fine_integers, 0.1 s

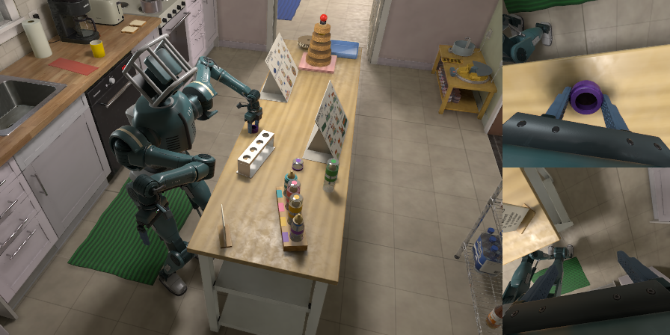R 350 -394 254, 0 -1 -100, 17 -99 1, 110. L 118 547 14, 0 0 -100, 1 100 0, 55. Base. Camera 1091 -897 1297, -42 61 -67, 83 56 0
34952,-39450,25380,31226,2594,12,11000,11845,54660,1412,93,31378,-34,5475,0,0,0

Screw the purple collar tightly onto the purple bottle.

34950,-39456,25379,31226,2591,13,11000,11846,54659,2112,106,31384,-25,4333,5,-10,-2
